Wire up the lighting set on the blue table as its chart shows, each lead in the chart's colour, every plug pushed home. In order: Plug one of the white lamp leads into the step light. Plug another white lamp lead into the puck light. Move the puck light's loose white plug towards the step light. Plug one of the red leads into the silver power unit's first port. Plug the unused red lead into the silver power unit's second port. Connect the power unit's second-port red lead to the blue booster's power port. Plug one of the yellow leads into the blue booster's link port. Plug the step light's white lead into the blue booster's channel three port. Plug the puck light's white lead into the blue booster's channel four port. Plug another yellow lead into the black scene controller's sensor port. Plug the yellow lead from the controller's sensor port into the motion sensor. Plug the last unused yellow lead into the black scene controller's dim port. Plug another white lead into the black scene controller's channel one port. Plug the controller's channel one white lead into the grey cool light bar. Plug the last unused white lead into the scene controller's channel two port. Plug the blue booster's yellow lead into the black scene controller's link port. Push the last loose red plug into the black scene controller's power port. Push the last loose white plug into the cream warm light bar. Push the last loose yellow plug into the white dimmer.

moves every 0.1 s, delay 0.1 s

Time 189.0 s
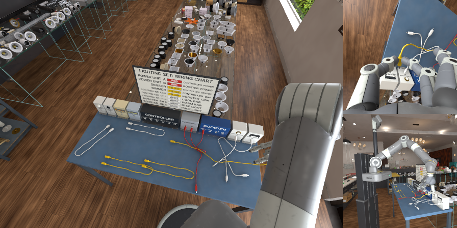C554 R629696327479598503402479493005t500485675i530594676m500513677r470596676e573564301 E548554

R453521514500506507500
R450522516501506508500
R451522516501507508500
R451520518501507509500
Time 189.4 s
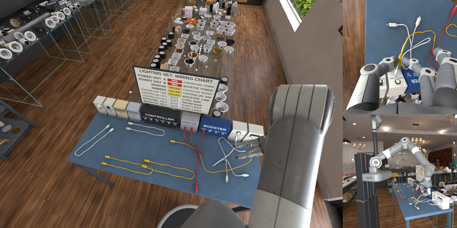C554 R608706334468595505405468502005t500485675i530594676m500513677r470596676e570567304 E548554

R451518521501506509500
R453518524501506508500
R454517526501506508500
R455516528502506508500
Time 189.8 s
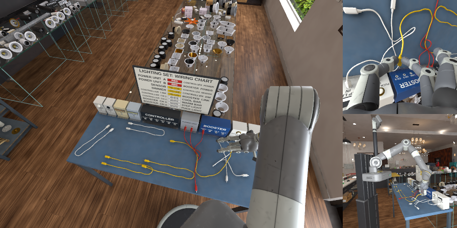C554 R586715344457590510411456512005t500485675i530594676m500513677r470596676e567572308 E548554

R456517527502506508500
R462517524502506507500
R471517521502505506500
R482514515502503504500
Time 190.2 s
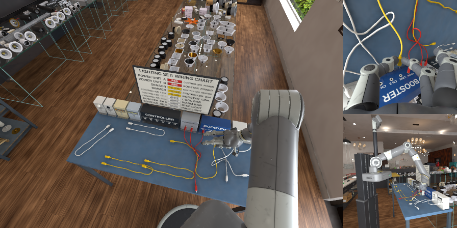C554 R568722356449584516417447518005t500485675i530594676m500513677r470596676e567580311 E548554

R492510509
R498505503
hold
R501500500
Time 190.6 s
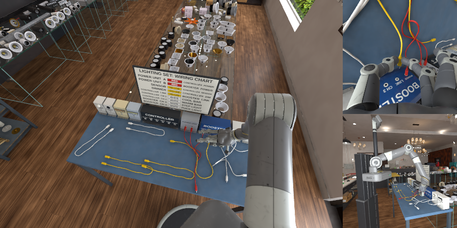C554 R564726359447583517419444519005t500485675i530594676m500513677r470596676e567582313 E548554

hold
Ri500506497r500508495
Ri500514493r500514492
Ri500514493r500514492
Ri500514492r500513491
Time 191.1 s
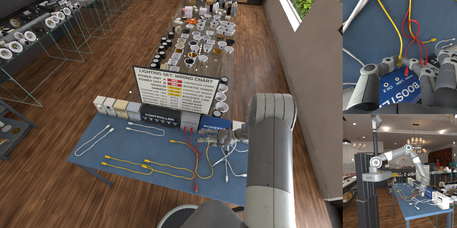C554 R564726359447583518419444519005t500485675i530603672m500513677r470605671e567582313 E548554

Ri500513491r500513491
Ri500513491r500513490
Ri500511492
Ri500508493r500507494
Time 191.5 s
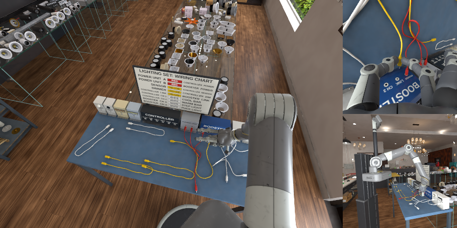C554 R564726359447583518419444519005t500485675i530619661m500513677r470621660e567582313 E548554

hold
hold
R503502510500500501500i500503498
R505504520
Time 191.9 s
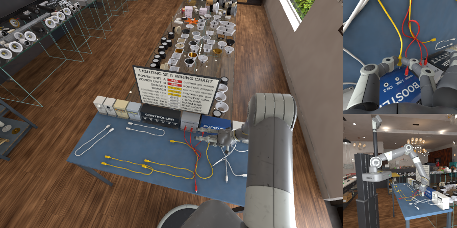C554 R564726360447583518419444519005t500485675i530625656m500513677r470627655e568584313 E548554

R506505524500499501500
R506504523
R505502516501500500500
R503500510
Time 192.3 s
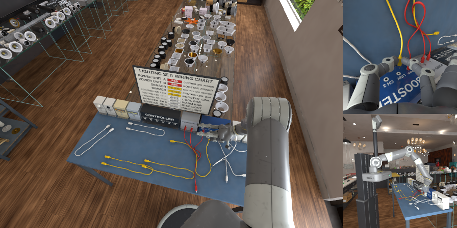C554 R567728370446582517420443518005t500485675i530627655m500513677r470627655e569590315 E548554

R502500507
R501500506
R501500506
R501500506
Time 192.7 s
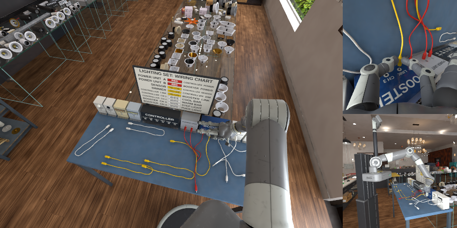C554 R568728373446582518420443518005t500485675i530627655m500513677r470627655e569592315 E548554

hold
hold
hold
R501499506501500500500
